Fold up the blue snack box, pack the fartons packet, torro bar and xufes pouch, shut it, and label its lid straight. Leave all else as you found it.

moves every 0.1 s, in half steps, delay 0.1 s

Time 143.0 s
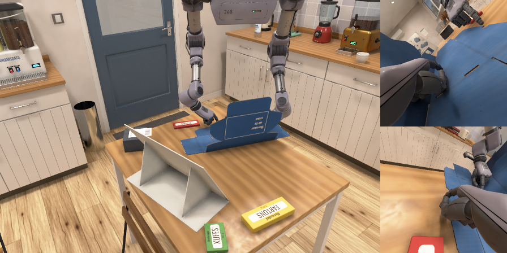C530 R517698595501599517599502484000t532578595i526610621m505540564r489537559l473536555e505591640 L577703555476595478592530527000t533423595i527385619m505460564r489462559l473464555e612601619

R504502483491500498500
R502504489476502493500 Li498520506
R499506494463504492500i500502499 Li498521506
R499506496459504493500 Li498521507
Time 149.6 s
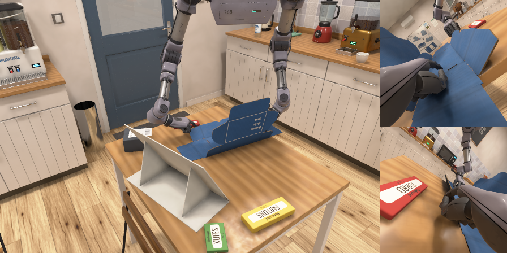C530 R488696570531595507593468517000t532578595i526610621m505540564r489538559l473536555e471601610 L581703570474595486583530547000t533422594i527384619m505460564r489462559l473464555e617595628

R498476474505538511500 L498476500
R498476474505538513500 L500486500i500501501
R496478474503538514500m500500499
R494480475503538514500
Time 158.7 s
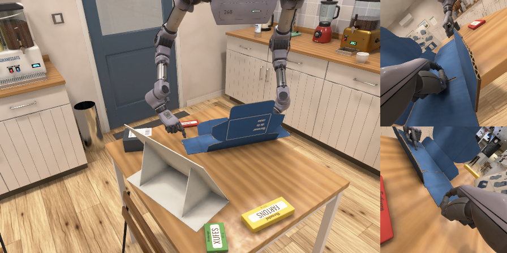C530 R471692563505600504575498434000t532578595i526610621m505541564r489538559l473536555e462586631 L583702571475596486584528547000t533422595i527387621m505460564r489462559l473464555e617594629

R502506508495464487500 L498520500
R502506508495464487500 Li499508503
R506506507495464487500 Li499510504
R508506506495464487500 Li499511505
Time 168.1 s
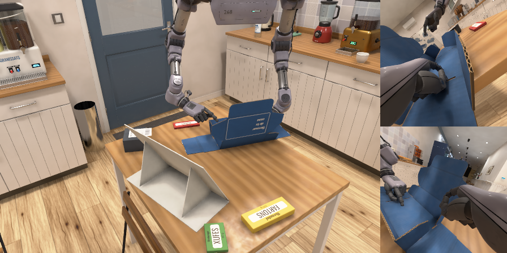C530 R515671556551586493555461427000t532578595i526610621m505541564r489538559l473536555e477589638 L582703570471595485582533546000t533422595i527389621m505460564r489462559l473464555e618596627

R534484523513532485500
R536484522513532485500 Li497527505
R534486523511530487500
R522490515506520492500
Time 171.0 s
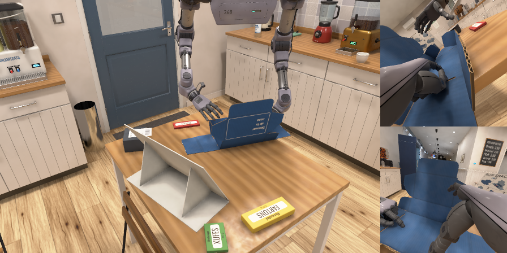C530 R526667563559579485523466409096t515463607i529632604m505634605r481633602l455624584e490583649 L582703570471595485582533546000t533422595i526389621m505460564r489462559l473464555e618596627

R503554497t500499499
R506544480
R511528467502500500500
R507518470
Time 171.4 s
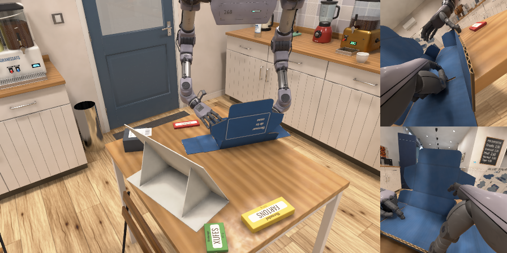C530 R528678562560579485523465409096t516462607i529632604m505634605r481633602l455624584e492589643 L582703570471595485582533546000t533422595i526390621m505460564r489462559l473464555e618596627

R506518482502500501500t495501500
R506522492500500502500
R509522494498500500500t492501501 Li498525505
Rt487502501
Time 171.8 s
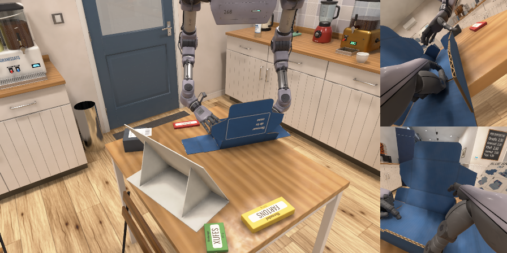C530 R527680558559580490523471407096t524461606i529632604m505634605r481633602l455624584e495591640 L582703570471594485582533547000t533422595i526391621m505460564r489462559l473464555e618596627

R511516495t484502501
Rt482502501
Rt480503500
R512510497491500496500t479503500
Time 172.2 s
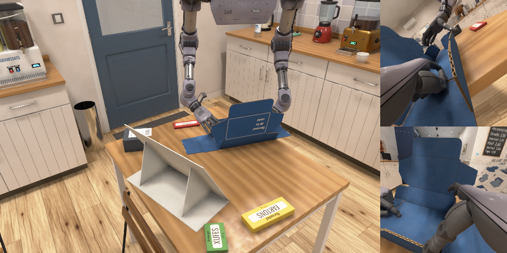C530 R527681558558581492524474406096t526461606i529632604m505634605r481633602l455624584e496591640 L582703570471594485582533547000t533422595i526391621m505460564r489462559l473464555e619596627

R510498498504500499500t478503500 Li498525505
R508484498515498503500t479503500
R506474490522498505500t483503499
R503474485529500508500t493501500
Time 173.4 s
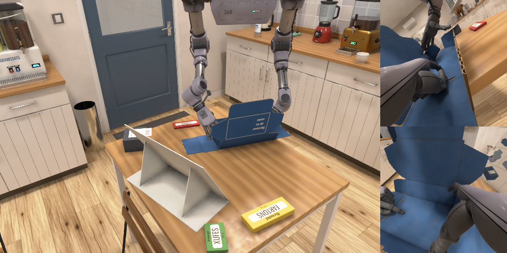C530 R529681555551584522524510404096t515463607i529632604m505634605r481633602l455624583e511595634 L582703570471595485582532546000t533422595i526390621m505460564r489462559l473464555e618596627

hold
R499504504502500500500m500499500
R497506507504500501500 Li498526506
R497502513506500501500
R498500519509500502500
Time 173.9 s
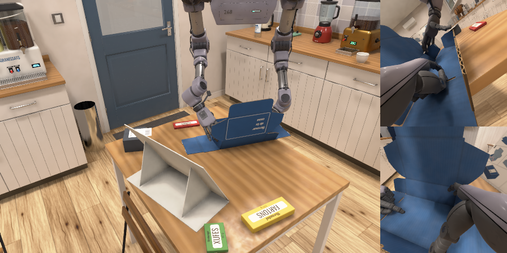C530 R529681556550583522524511404096t515463607i529632604m505635604r481633601l455624583e510595634 L582703570471595485582532546000t533422595i526390621m505460564r489462559l473464555e618596627

R498500525m500498502
R498502527506500501500
R496506528m500497502
R496506526m500497502r500498502
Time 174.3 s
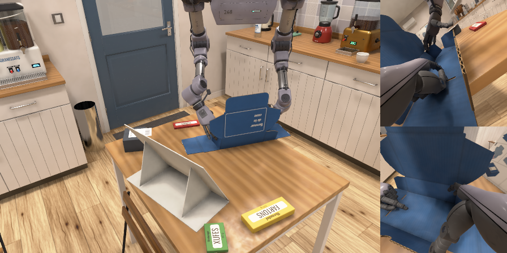C530 R528681560550583525524514404096t515463607i529632604m505635604r481634600l455624583e511593637 L582703570471595485582533546000t533422595i527389621m505460564r489462559l473464555e618596627

R497508523m500497502
R496508519m500498502r500497503
R497506513
Rm500499502r500496503
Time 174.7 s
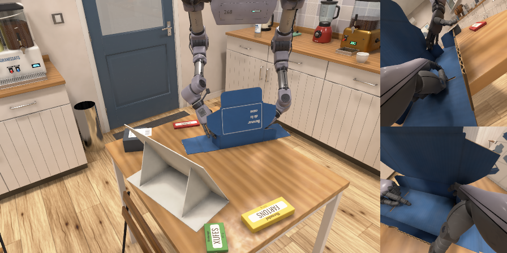C530 R527682564550583525524514404096t515463607i529632604m505633605r481635600l455624583e509592639 L582703570471595485582533546000t533422595i527389621m505460564r489462559l473464555e618596627

Li497527506
Rm500499501r501495503
Ri500499502m500498502r501495504l500499501 Li497527505
R500506502500502498500i500498502
R500508500493502497500t500501501i500499502m500498502r500496503l500498503
R500508498491500498500t500503502i500496504m500496503r501494505l500499501
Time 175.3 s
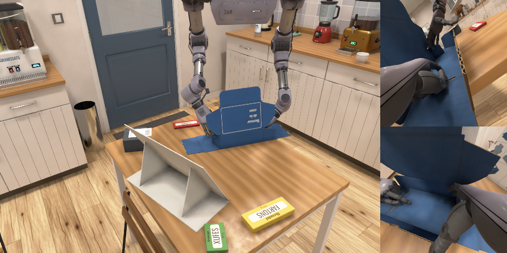C530 R527682564550583524524513404096t515463607i529631605m505632607r481634602l456622585e509591640 L582703570471595485582533546000t533422595i526390621m505460564r489462559l473464555e618596627

R497508497491500498500t500504503i500498501m500498500r501492507l501497503
R497506495491500496500t499511508i500493504m500496502r501492507l501497504
R497506495491502496500t499514509i500492504m500495502r501492506l501497504
R499506494491502496500t499521511i500489506m500494503
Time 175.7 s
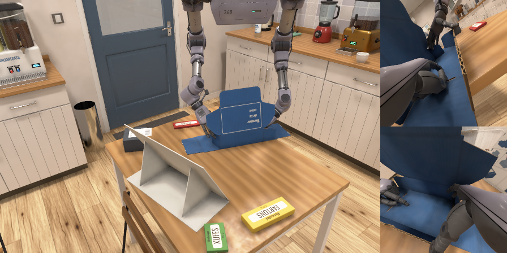C530 R527683563551584517525505403096t515467610i528627608m505628609r481630606l456619589e506591640 L582703570471595485582533546000t533422595i526390621m505460564r489462559l473464555e618596627

R499506496491502496500t500524511i500487507m500493504r501493505l501497503
R499506496493500496500t499517508i500493504m500496503
R503510493493500497500t497511505i500498502r501494504l501497502
R506512490t496502500i501504499m500501500
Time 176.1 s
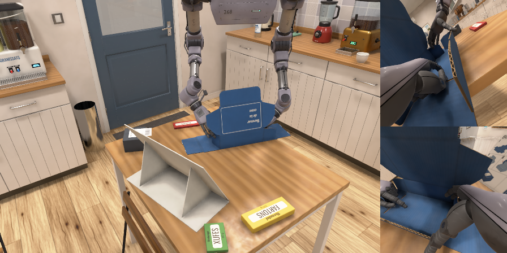C530 R526683562553584513525499403096t519480619i527614616m505620613r482624610l457615593e503591640 L582703570471594485582533546000t533422595i526391621m505460564r489462559l473464555e618596627

R506510490493502497500t495497498i501506498m500504500
R506510490t495495496i501507497m500505499
R504506491498500499500t497496499i500501501m500499503r501495503l500501500
R504504491t499501502i500496503m500496504r501492506l501498502
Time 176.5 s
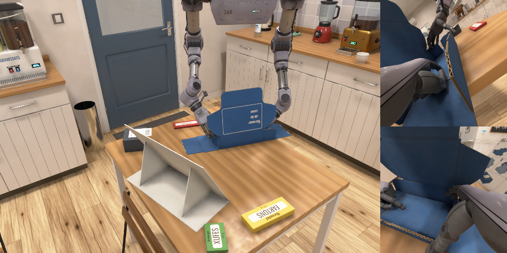C530 R526683560553584509524495403096t516479618i528620614m505622614r482622611l458612596e502592639 L582703570471594485582533546000t533422595i526390621m505460564r489462559l473464555e618596627

R502504491 Li498526506
R503506493
Rt499509502i499494504m500492505r501492504l501496503
Rt499509502r501490505l501494504
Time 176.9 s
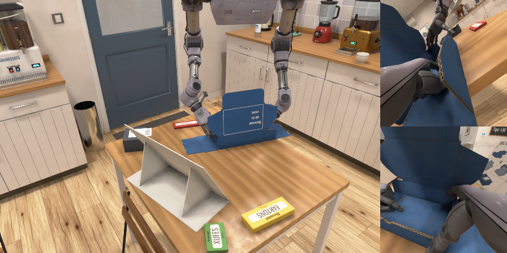C530 R526683559553584508524493403096t516478619i527616617m505619617r483618615l459610598e502592639 L582703570471595485582533547000t533422595i526390621m505460564r489462559l473464555e618596627

Ri500495503
hold
hold
Li498526505
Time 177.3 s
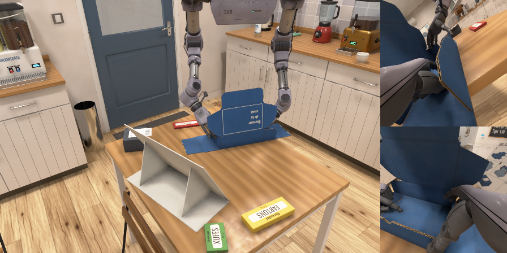C530 R526682558553584507524492403096t516486621i527611621m505614620r483614618l460604602e502592639 L582703570471595485582533546000t533422595i526390621m505460564r489462559l473464555e618596627

R503510503t499503501i500499501
R503510505t499504501i500498501
R504512507t500505501m500497501
R502512508t500505501i500497501m500497502r501494503
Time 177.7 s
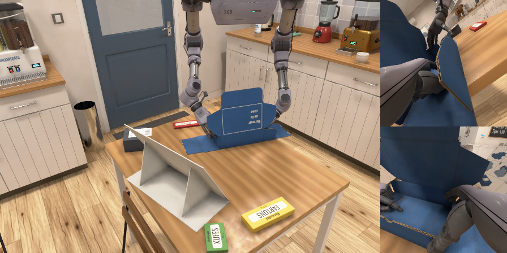C530 R526683559553584507524492403096t515488621i526609621m505613620r483614618l460604602e502592639 L582703570471594485582533546000t533422595i526390621m505460564r489462559l473464555e618596627

Rt500501500i500500501
R503510503t500497500i500501500m500499502
Rt500496499r501494502l500499501
Rt500497499m500499501r501493502l500498501
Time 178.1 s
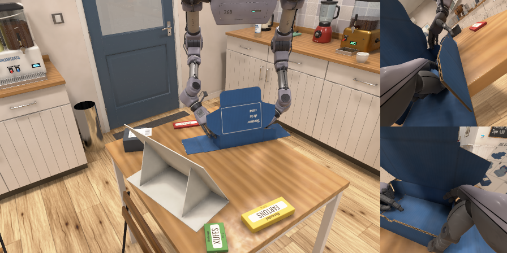C530 R526683559553584506524492403096t515488622i526609622m505612622r483613619l460604602e502592639 L582703570471594485582533546000t533422595i526390621m505460564r489462559l473464555e618596627

Rt500498500i500501500
Rt500498500
Ri500501500
Rt500499500m500500501 L506498507499502488500
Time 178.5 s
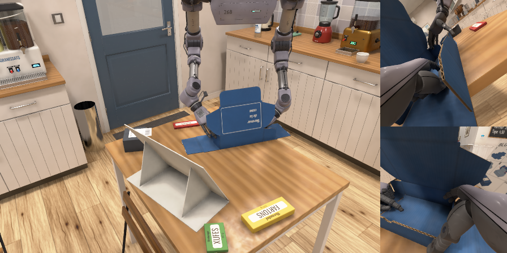C530 R526683559553584506524492403096t515484621i526610622m505611622r483612619l460602603e502592640 L582703570471594485582533546000t533422595i526390621m505460564r489462559l473464555e618596627

L509460510492504485500
L514426515486506485500i498521504
L516404517483506488500i500505501
Rt500502500m500499501r501492502l500499501 L517400512479506491500t500500499i502484497
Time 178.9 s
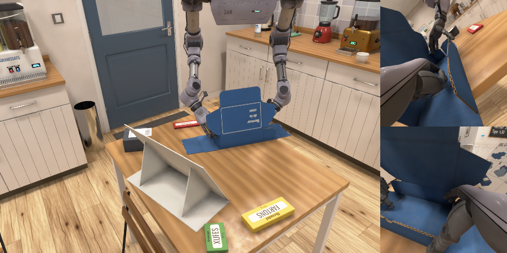C530 R526683560553584506524492403096t515483621i526610622m505612622r483613619l460602603e502592640 L584693572476595479586531542000t533422595i524413626m505460564r489462559l473464555e618591635

L524402513480506492500t500500499i502480496
L526404506480506492500i502483496
L527406492480506494500i501490497
L523408474478506495500
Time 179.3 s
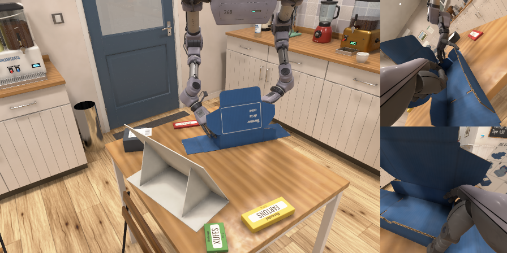C530 R526683559553584506524492403096t515485621i526610622m505611623r483612619l460601604e502592639 L588673573481592467589531534000t533422594i526393623m505460564r489462559l473464555e622577648

L523410460478504495500
L518428455485504495500
L516458453491502498500
L513478450
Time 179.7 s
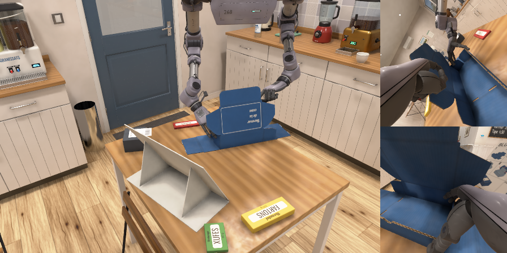C530 R526683559553584506524492403096t515485621i526610622m505611623r483612619l460601604e502592639 L593657565482588457591531527000t533422594i526390621m505460564r489462559l473464555e630569652

L513486450
L511488452
L511490452
L513494450
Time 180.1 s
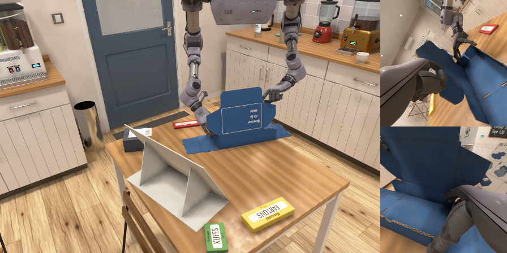C530 R527683559553584506524492403096t515485621i526610622m505611623r483612619l460601604e502592640 L595654555482588456591532527000t533422594i526390621m505460564r489462559l473464555e635573648

L513496450
Rt500496498i500503498m500503498r500503498l498508494 L509500461
L506500480
Rt500497499i500501499m500501499r500501499l499504498
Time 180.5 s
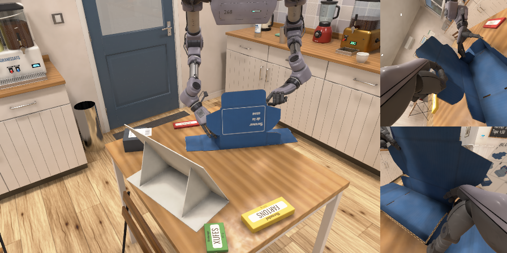C530 R527683559553584507524492403096t515483620i527612621m505613621r483613618l460604602e502592639 L597653546482588456591532527000t533422594i526390621m505460564r489462559l473464555e638579642

Rt500498499i500501499m500500501r500500499l499504497
Rm500499501r500499500 L500500500
hold
Rm500497501r500498501
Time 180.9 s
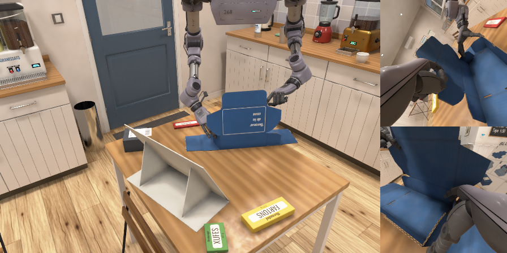C530 R527683560553584507524493403096t515480618i527613620m505616620r483616616l459608599e502592639 L597653546482588456591532527000t533422594i526390621m505460564r489462559l473464555e638579642

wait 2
Rm500497501r500497502
hold
Rm500496501
Rr500497501
R503508503t500495498i501505497m500502498r500502498l499505496
R501510506508500500500t500493498i501507496m500506496r499505496l499506495
R502510510510500500500t500495499i500504498m500504498r500503497l499504497
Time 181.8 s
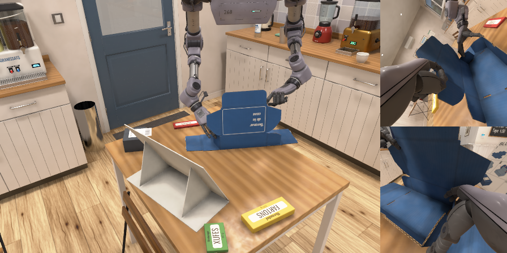C530 R527683560553584507524493403096t515479618i527614619m505615620r483615617l459610598e502592639 L597653546482588456591532527000t533422594i526390621m505460564r489462559l473464555e638579642

R500508508510500500500t500494498i501504497m500506497r500504496l499504496
R500506508510500500500l500502498
R502508510511500502500t500495494i501506495m500506495r499505495l499504496
R507508511511502502500t500492492i501508493m500508492r499506494l499506494
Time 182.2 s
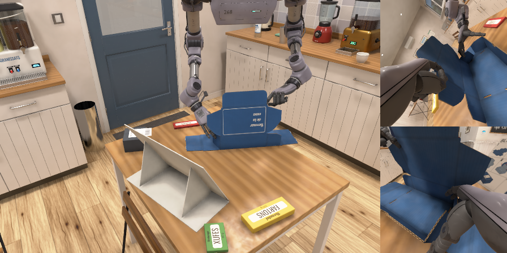C530 R527683561553584510524496403096t515474617i528620615m505623615r482623611l457614594e503592640 L597653546482588456591532527000t533422594i526390621m505460564r489462559l473464555e638579642

R509508510510506500500t500493493m500507492r499507493
R512508507508512500500t500499498i500501499m500502498r500501498
R513506503506518501500t500499499i500500501m500501500r500499501l500501498
R516504500502522500500t500504502i500497503m500497503r500497503l501497503
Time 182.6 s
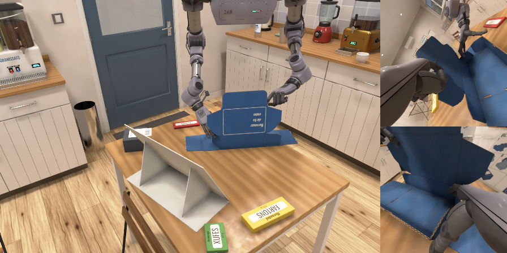C530 R528684563553584511520500402096t515466609i528627609m505632606r481632602l456620588e506591641 L597653546482588456591532527000t533422594i526390621m505460564r489462559l473464555e638579642

R512504499502520500500t500504504i500496503m500496504r500497504
R508504498500514498500t500501502i499494505m500492507r501493507l501496504
R503502493498506499500t500498499i499494505m500490509r501490509
R498504492496502499500i499495504m500488509r501487510l501497503
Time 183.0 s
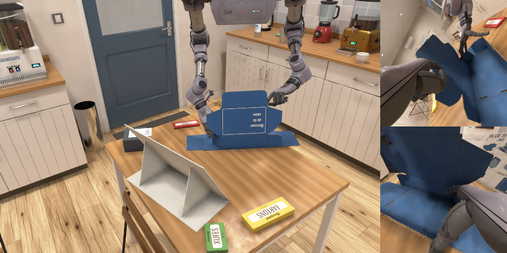C530 R530684562554584503507498400096t515469612i528623613m505629610r481630605l457615594e511589642 L597653546482588456591532527000t533422594i526390621m505460564r489462559l473464555e638579642

R496504493496502499500i499495503m500494504r501493505
R499506496498500499500t500498498i499494504m500493504r501492505l501496503
R499508496499500496500m500494504r501492505
R499508496497500497500i499495503l501497502
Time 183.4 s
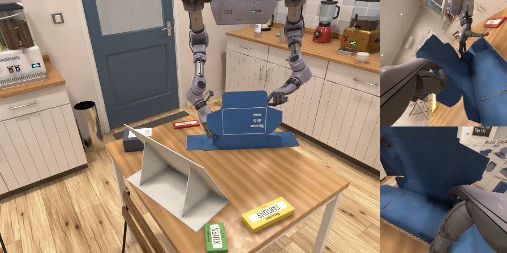C530 R530684561554584498507493400096t515465609i527616618m505621617r482623612l458611597e509589642 L597653546482588456591532527000t533422594i526390621m505460564r489462559l473464555e638579642

R499508496498500499500m500494504r501493504
R501510496498500499500t500504503i500497502m500497501r501493504
R501508498500500498500t500514509i499491503m500494501
R501508498501500498500t500525513i499484504m500491501
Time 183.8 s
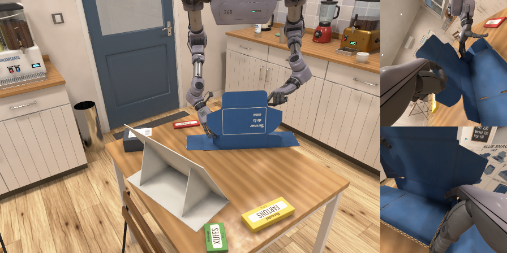C530 R530684559554584493507488401096t515465609i527612621m505617620r483618615l459608599e507590642 L597653546482588456591532527000t533422594i526390621m505460564r489462559l473464555e638579642

Rt500531513i499483504m500487503
Rt500528509i499482505m500483506r501488505l501494504
Rt501519506i499487504r501485505l502491506
Rt501508500i500495501m500488505r502483504l502489507
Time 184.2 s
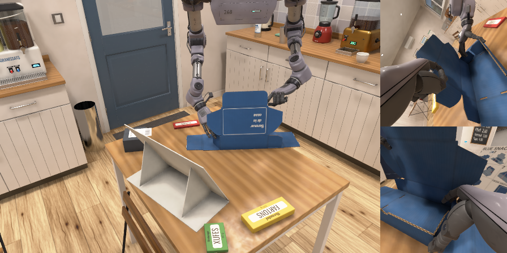C530 R530684559554584492507486401095t514492623i525593626m505610621r483615617l459607600e507590642 L597653546482588456591532527000t533422594i526390621m505460564r489462559l473464555e638579642

Rt501501498i501503499m500494502r502483504l502491505
Rt501501499i501503498m500496500r502480504l502492504
R503504505t501500500i501504498m500498499r502483503l501497501 L511500520506506499500
R502494508t501495499i501512497m500507498r501493502l499506497 L527502553516514498500
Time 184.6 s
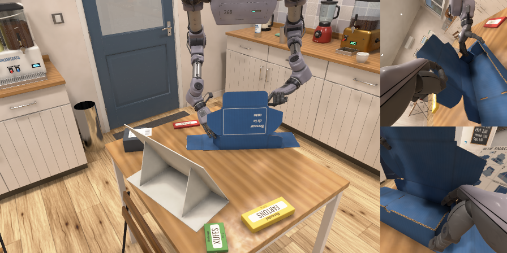C530 R529684558554584492507486401087t514492622i524590627m505599625r483611618l462595607e506590642 L597653546482588456591532527000t533422594i526390621m505460564r489462559l473464555e638579642

R502486510t500489496i502522494m500516496r500503499l497514492 L543510576524520496500
R501478504t500488496i502523493r499507497l496516490 L548524573528522497500
R495470503t500504502i500504500m500506501r501493504l500502499 L552536562528524497500
R490458509t501504502i500499501m500503501r501495504l500499500 L556546557528524497500
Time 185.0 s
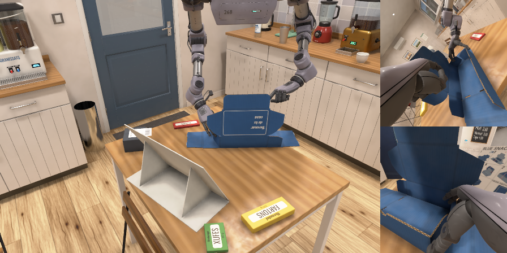C530 R530682560555584493507488401096t515481619i526609621m505608622r483614617l460605601e507588644 L604656560479594471594527520000t533422594i526390621m505460564r489462559l473464555e653571640

R488452511498502499500t500501500i500499500m500504499r500496503l500501500 L556554557528524497500
R488454503492504500500t500492496i501507496m500509495r499506497l498507495 L550562554526522498500
R491458496489506498500t500489495i501510494m500509494r499509494l498509493 L538572549521520501500
R490460494489508498500r499509494 L526586541511516510500
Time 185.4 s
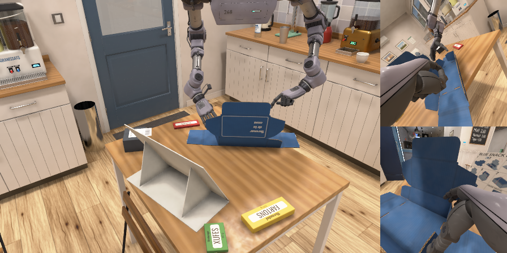C530 R527672561555583491505486401096t515482620i527611621m505614622r483611620l459608599e507583649 L615667572478597493597523508000t533422594i526390621m505460564r489462559l473464555e663571632

R491462496487508499500 L515594536504512516500
R490460494487506499500i500502499 L508600533500508518500
R493470496492504500500 L500578525499506515500
R497484497 L498538511
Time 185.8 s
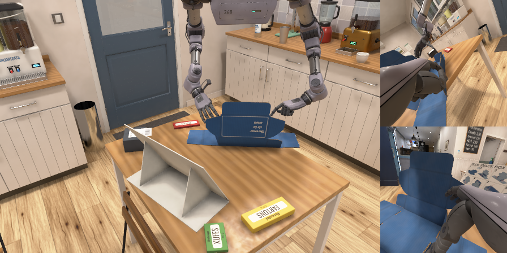C530 R526664559554582481500478403096t515476617i527618616m505620618r483619614l458614594e504579653 L619685580468595500595532501000t533422594i526390621m505460564r489462559l473464555e654583626

R501496498498502499500
L502500501
R500502500500500500500
R500500500
